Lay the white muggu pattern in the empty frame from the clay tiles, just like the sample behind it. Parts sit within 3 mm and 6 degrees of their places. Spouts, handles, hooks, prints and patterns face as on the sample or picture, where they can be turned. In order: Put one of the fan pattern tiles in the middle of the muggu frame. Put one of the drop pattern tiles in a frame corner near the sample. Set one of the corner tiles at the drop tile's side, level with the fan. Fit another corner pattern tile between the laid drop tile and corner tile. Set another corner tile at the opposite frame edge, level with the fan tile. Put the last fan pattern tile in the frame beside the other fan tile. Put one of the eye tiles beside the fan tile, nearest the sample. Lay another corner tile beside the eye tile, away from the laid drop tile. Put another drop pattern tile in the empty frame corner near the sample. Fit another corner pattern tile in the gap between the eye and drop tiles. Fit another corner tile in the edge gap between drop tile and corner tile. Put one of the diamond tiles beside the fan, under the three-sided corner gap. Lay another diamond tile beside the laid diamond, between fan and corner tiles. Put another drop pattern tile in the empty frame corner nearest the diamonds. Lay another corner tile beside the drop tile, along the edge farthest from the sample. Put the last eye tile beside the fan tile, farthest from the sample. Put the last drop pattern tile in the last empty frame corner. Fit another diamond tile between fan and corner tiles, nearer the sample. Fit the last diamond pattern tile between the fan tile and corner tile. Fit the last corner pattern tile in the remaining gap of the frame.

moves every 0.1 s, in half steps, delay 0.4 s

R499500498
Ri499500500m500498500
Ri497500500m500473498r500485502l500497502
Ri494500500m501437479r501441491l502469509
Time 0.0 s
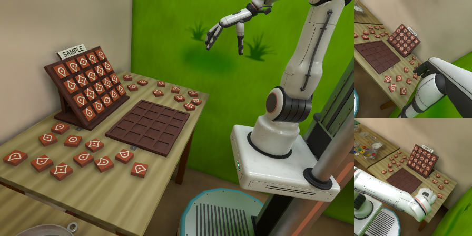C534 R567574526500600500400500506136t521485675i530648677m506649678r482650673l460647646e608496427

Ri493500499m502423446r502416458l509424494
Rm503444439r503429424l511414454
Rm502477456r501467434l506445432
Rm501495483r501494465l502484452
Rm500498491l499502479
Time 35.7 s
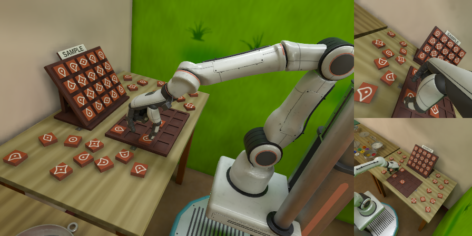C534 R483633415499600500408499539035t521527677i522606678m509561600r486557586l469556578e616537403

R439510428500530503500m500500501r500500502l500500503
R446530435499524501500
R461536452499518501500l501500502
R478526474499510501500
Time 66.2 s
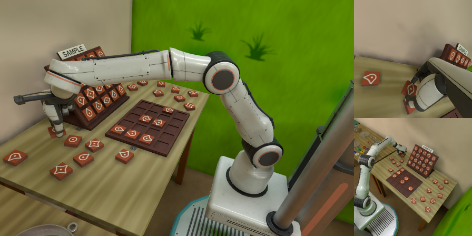C534 R412633407498600503440496580025t521533677i522598678m509562594r486558584l470558575e538557397

R580500593503558492500
R569500599503556492500m500500499r500502499
R563500605503556492500
R561500607502552493500
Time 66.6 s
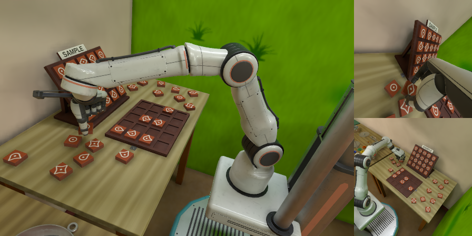C534 R435632416500600506477495597026t521533677i522598678m509563590r486559581l469559573e548550397

R562500609503536494500
R563502605
R566522589
R561540572
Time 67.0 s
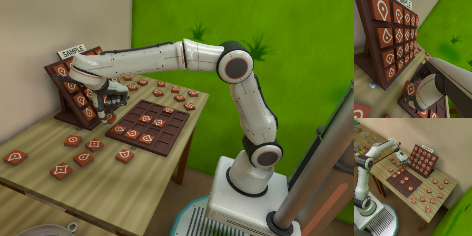C534 R449632437506600505518494598026t521533677i522598678m509564589r486561580l469559573e547550403

R545538546501502499500
R526520522
R512508508501500499500
hold
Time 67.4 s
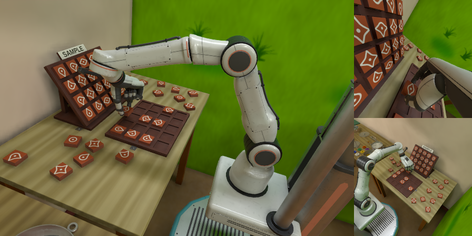C534 R462635458508600505528493596026t521533677i522598678m509564589r486561580l469559573e552547409

hold
hold
hold
R504506502503498500500
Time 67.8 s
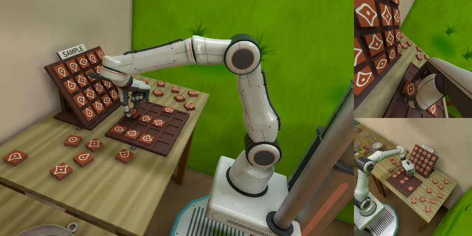C534 R467640462508600505529493595026t521533677i522598678m509564589r486561580l469559573e555546411

R507512502
R504512502
R501506501500500503500
R504504502498500510500
R507504502495500515500
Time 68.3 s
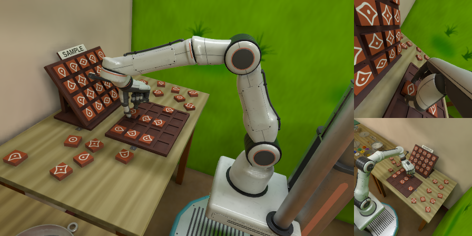C534 R467641463508599507528491596026t521533677i522598678m509564589r486561580l469559573e555546411

R507502502495500513500
hold
hold
hold
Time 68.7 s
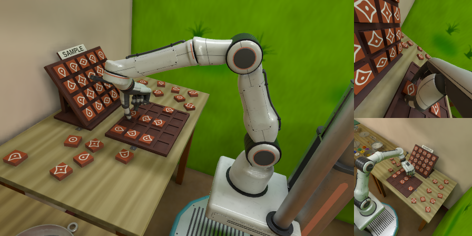C534 R467643463504600506528493596026t521533677i522598678m509564589r486561580l469559573e556545411

hold
R503498500t500506499i500494499
Rt499500500i500499500
Rt500499500i500501500
R503496500t500498500i500502500
R503484500t500498500i500502500
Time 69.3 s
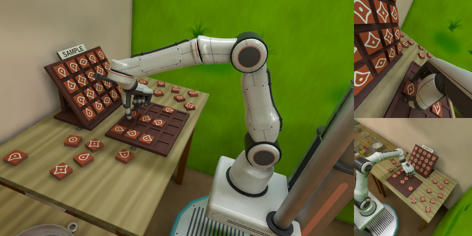C534 R467643463500600504528496596026t521533677i522598678m509564589r486561580l469559573e559544411

R503462500t500497500i500503500
R502452487500494500500t500496500i500506500m500499506r500497504l500499502
R500458465500486500500m500499508r500498504l501497508
R497476440500478500500m500499508r500497509l500499506
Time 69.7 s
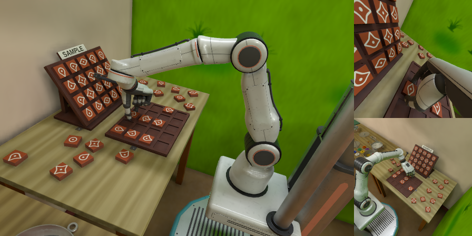C534 R468643463500600504528496596029t521531677i521600678m509564589r486561580l469559573e559544411

R494490419500470500500m500500509r500500506l500499503
R487496409499466499500m500500508r500499504l500500502
R477498407499464499500m499500506r500500503l501500502
R466498409497462500500m499500503r500500503l501500502
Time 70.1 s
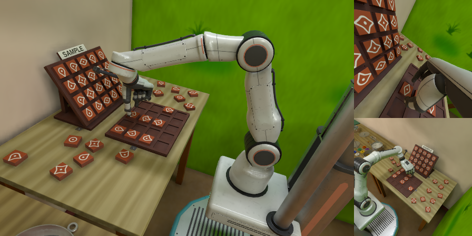C534 R468635459500600504524496597035t521528677i521606678m509563594r486559583l469557575e563542409

R456500413497462500500r500500503l501500502
R447500418499462501500r500500503l500500502
R438500427499464501500r500499502l500500502
R431498433496464501500l500499502
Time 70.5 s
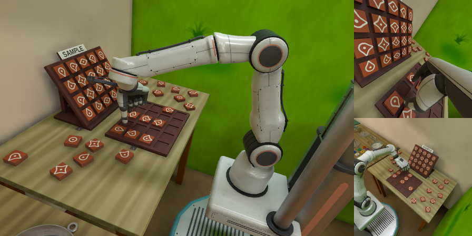C534 R464634441500600504499496600036t521527677i521607678m509562604r486558589l469557580e569540405

R423498440496462501500m500500501
R422498447497462503500l501499501
R416498450499462501500
R414498454499464501500
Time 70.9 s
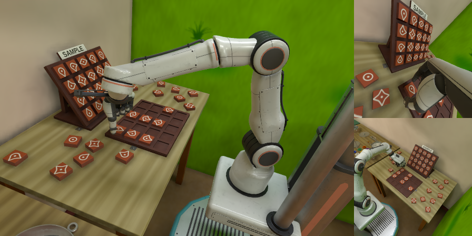C534 R453634423499600504472496596036t521527677i521607678m508562605r486558593l469557583e566540401

R413498458497464503500
R413496458498462504500
R413496461498462504500
R411498459497464503500
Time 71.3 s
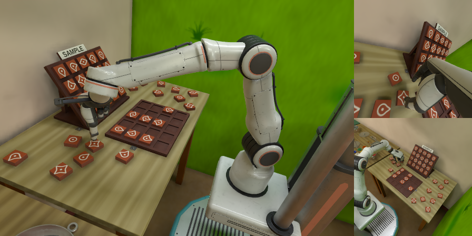C534 R436634410500600503446497584036t521527677i521607678m508562605r486557593l470555584e558544399

R413498461497464503500
R414496457498462504500
R416496452497464506500
R420508451496466504500
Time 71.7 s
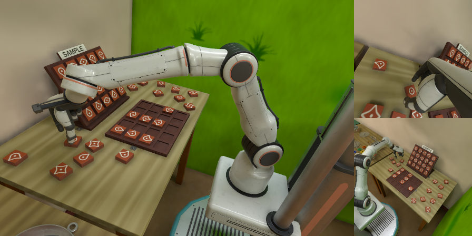C534 R417634400500600503425498566036t521527677i521607678m508562605r486557594l470555584e546551397

R431528455497468503500
R449536465498476504500
R471526480498486504500
R489510494
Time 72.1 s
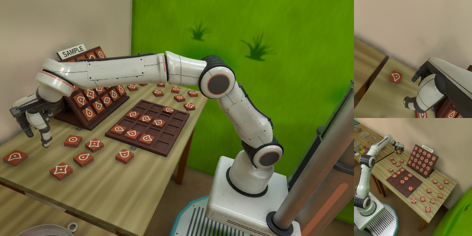C534 R399634389499600502410499543036t521527677i521607678m508562605r486557594l470555584e533562395

R496502501497498503500
hold
hold
hold
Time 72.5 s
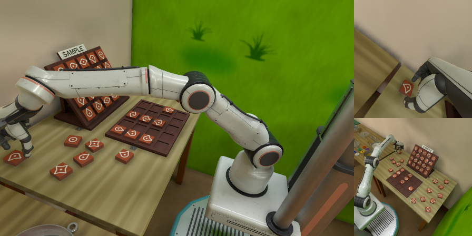C534 R388640381499600502404499527036t521527677i521607678m508562605r486557594l470555584e524573393

hold
R499502501
R490512504500496503500
R488520505
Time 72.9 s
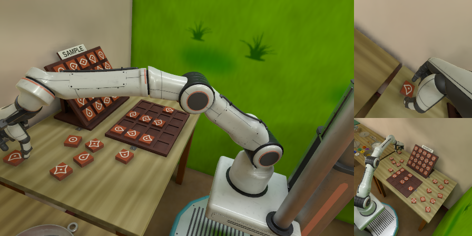C534 R387641381498600501403498526036t521527677i521607678m508562605r486557594l470555584e524573394

R494524505499498501500
R500516503
R501506501
R503498500
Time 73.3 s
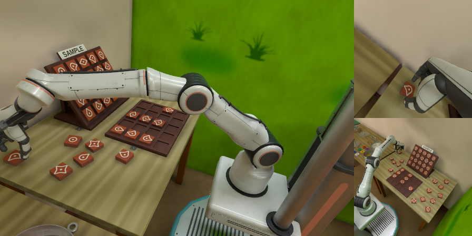C534 R385643381497600501403497524036t521527677i521607678m508562605r486557593l470555584e523574394

hold
hold
hold
Rt500506500i500493500
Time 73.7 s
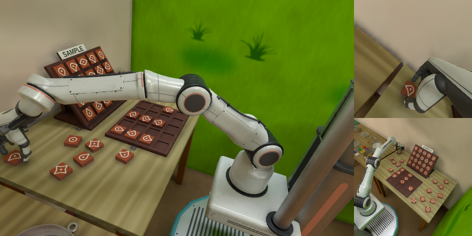C534 R385646381497600500403497524036t521527677i521607678m508562605r486557593l470555584e522575394

R504498502500502500500t500512500i500487500
R504498502500504500500t500512500i500486500
Rt500498500i500486500
R501498501500502500500t501503499i501494498m500500499
R503498500500502500500t501509498i501491497m500500496r500500496l500501497
R503498500500504500500t501519496i501491496m500499495l501500496
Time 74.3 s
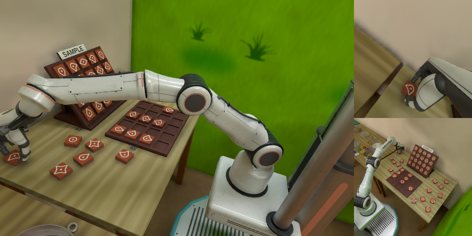C534 R385646381497600500403497525026t521533677i521600679m509562605r486557593l470555584e522575394

R501494501t501517497m500500495r500500496l501501496
R501472501i501487497m500500495r500500496l501501496
R504448504m500500496r500500496
R522438521500496500500t501513497i502486497m500500496r500501496l500501497
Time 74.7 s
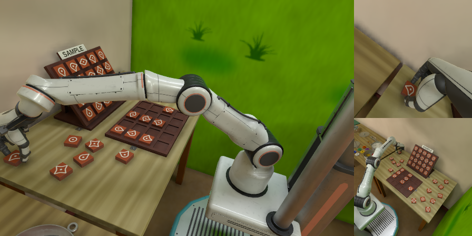C534 R385646381497600500404497527027t521531677i522597678m509562603r486557591l470556582e522575394

R544448542500492500500m500500496r499501496l500501497
R567458558501494501500m500500496r499501496l500501497
R582472563m500500496r499501496l500501497
R593484566501502499500m500501496r500501497l500501497
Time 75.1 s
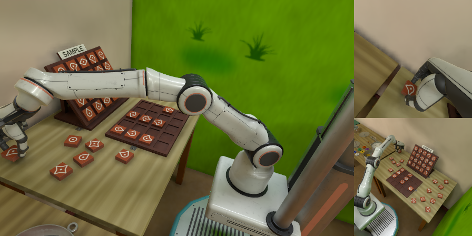C534 R385639382497600501404497527025t521533677i521598678m509562597r486557586l470557578e523575394

R600494568501502499500
R603498565501502499500m500502498r500502498
R606498563501502499500
R606498563503502497500
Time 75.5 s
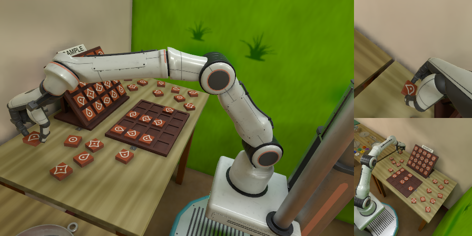C534 R400632394496600501403496524025t521533676i521598678m509562592r486558582l469559574e536558399

R606498563503502497500
R605500564503502497500
R602498567503502497500
R599498572
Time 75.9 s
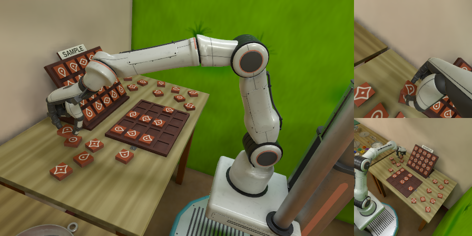C534 R422632408495600502403494525026t521533676i521598678m509564589r486560580l469559572e556545404

R596498578503502497500
R588498584
R580498590501502499500
R569498599
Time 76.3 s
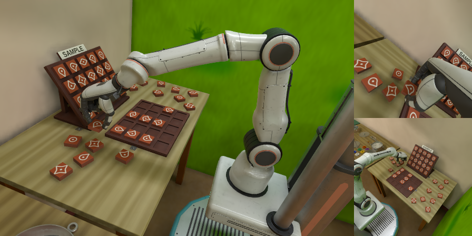C534 R443632422495600504404494526026t521533676i521598678m509564589r486560580l469559572e576537406

R559498603503502497500
R548498611
R535500615504502499500
R522518610
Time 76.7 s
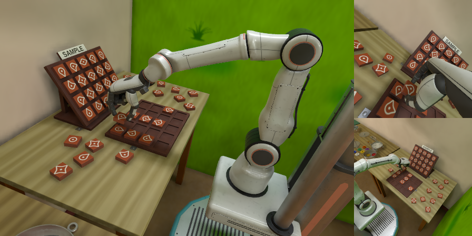C534 R462632441494600505404493527026t521533676i521598678m509564589r486560580l469559572e591535406

R514540598
R506540568
R503524536503502500500
R501508513
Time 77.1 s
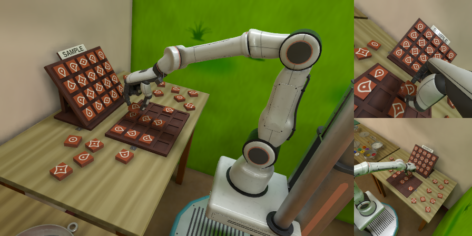C534 R471632465494600507404492528026t521533676i521598678m509564589r486560580l469559572e593535406

R501500504
hold
hold
hold
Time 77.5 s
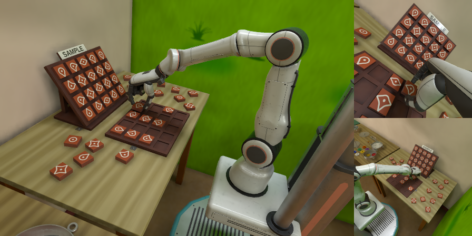C534 R472639477495600507404493529026t521533676i521598678m509564589r486560580l469559572e586536412

hold
hold
hold
R499498499
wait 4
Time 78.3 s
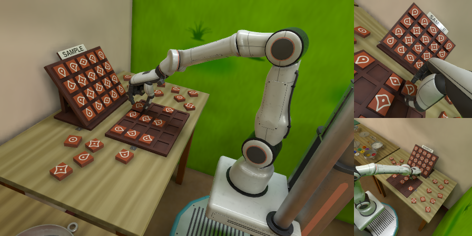C534 R472639478495600508405493529026t521533676i521598678m509564589r486560580l469559572e586536412

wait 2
R506508503
R508516503503498500500
R507514502
R504508499500500500500
R501504501492500497500
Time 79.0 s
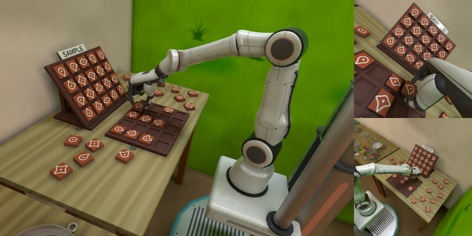C534 R472639478495600508405492529026t521533676i521598678m509564589r486560580l469559572e585536412

R498504504486500494500
R498502504490500495500
R500500500496500498500
hold
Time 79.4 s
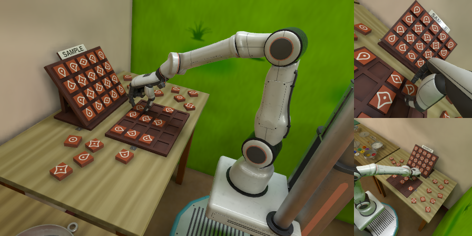C534 R473642478495600508404493528026t521533676i521598678m509564589r486560580l469559572e585536413

hold
hold
R501498501t500507499i501493499
R501498501499500501500t500501500i500499500
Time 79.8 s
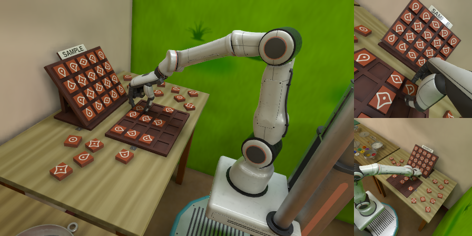C534 R473643478498600502404497529026t521533676i521598678m509564589r486560580l469559572e582537415

Rt500499500i500501500
R501496499t500498500i500501500
R501484499t500498500i500502500
R501462499t500497500i500502500
R505452512t500495500i500506500m500498506r500500504l500498504
R513460532501502499500t500496500m500499508r500498505
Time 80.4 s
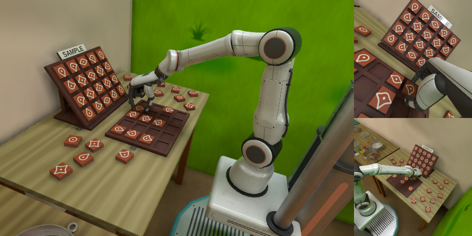C534 R472643478497600501404497529029t521532677i521600678m509564589r486560580l469559572e582537415

R516476559501506499500m500500508r500496507l501498508
R518490581500508500500m500500509r500498508l501498506
R513498597500508500500m500499507l500500505
R507500599500510500500m500499506r500501505l500500502
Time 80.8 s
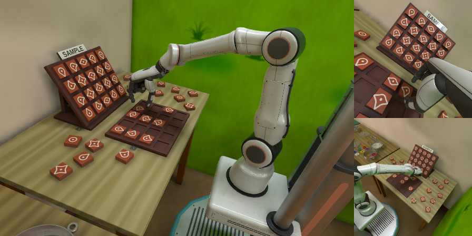C534 R473636480497600502404497529034t521528676i521604678m509563592r486560582l469558574e584537414

R497498600500510500500r500500503l501500503
R492498597500510500500r500500503l501500502
R487498599500510500500m500500501l501500502
R483498597501510501500l500499501
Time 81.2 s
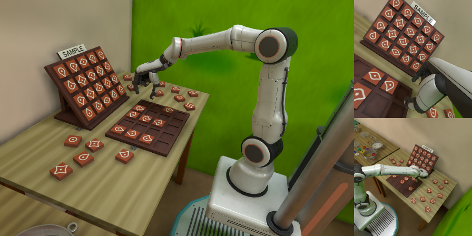C534 R476634498498600502406497534036t521527677i521606678m509562603r486557590l469556582e581538420

R479498595503510500500l500499501
R477498597503510500500
R478498594504508502500
R479498595503508503500
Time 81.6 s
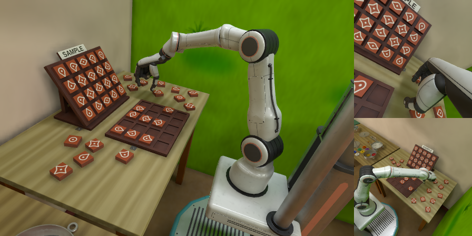C534 R473634520498600500409498541036t521527677i521606678m509562605r486557594l470556584e573543432

R483508591501510501500
R485528581501510501500
R490534560
R497524535504504502500
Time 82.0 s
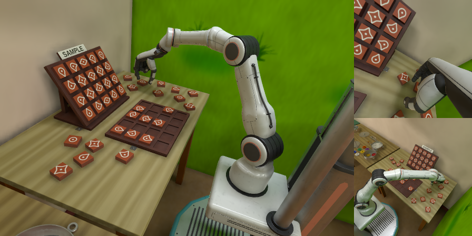C534 R468634541499600500411499546036t521527677i521606678m509562605r486557594l470555585e564552446

R498508513
hold
hold
R500498497
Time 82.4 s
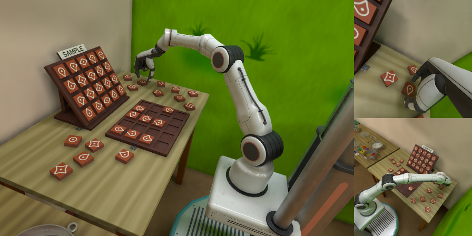C534 R466640557499600500414499551036t521527677i521606678m509562605r486557594l470555585e558565459

hold
hold
hold
R499498499
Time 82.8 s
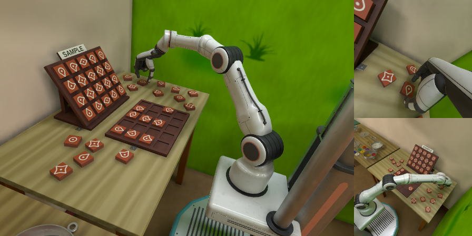C534 R466641558498600501415498552036t521527677i521606678m509562605r486557594l470555585e558566460

R496508501
R494518505501502501500
R496524504
R497520500
R500512497
R501502499
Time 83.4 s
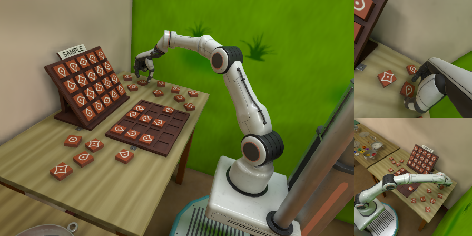C534 R465641558498600501415498552036t521527677i521606678m509562605r486557594l470555585e557567460

hold
hold
hold
Rt500503500i500496499
